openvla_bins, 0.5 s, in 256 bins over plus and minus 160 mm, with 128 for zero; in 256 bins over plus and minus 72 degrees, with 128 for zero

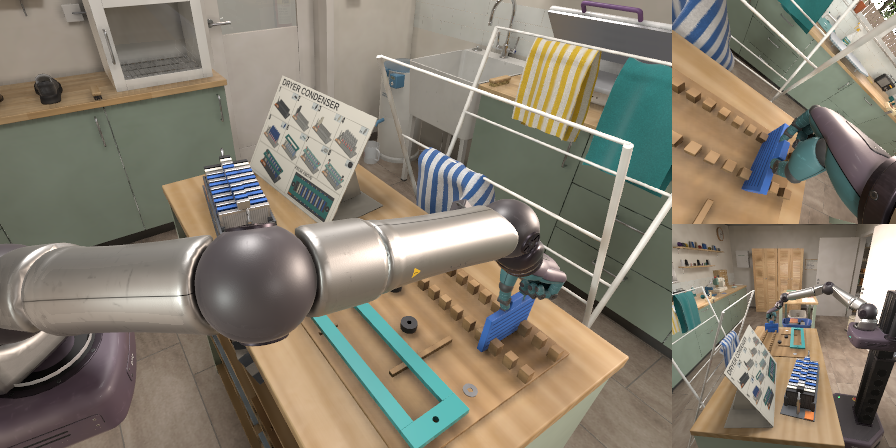R 311 129 722, 0 80 59, 85 -31 42, 16, tips 15 24 125, 15 66 126, 7 44 74, -10 40 66, -21 39 59. Base. Camera 639, 0 -81 -59

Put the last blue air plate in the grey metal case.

127 81 94 128 128 128 0 129 139 125 129 118 124 128 128 124 128 128 124 128 128 125 128 128 128
